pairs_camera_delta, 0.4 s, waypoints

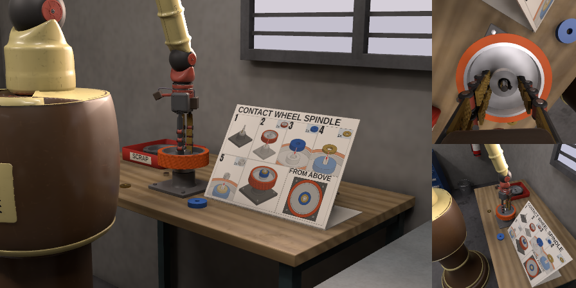R -102 15 1798, -1 98 20, -20 20 -96, 46. Base. Camera 512, 0 -98 -21

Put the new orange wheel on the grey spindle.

position x=+0 y=+8 z=+1 grip=-10 | base forward=+0 left=+0 turn_left=+0.0
